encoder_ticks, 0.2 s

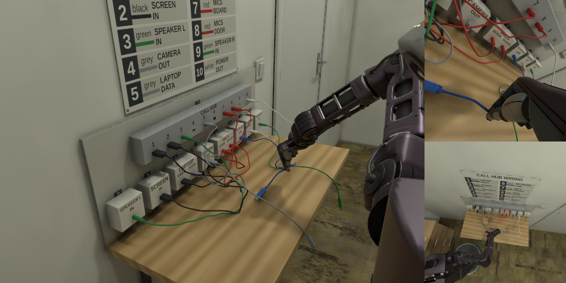R joints 24 124 -63 112 -122 35 -103, 274 -581 941, -10 -9 -99, 65 -76 0, 0, tips 13 38 105, 14 44 106, 5 37 54, -8 36 47, -18 35 43. Torso joints 626. Base. Camera 218 325 1422, 29 -87 -40, -96 -29 -5
2318,3456,1336,3322,665,2444,881,0,13,38,105,14,44,106,5,37,54,-8,36,47,-18,35,43,626,0,0,2048

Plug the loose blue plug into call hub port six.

2356,3451,1241,3284,662,2326,875,0,17,70,88,21,13,88,5,37,54,-9,35,47,-18,35,43,626,0,0,2048
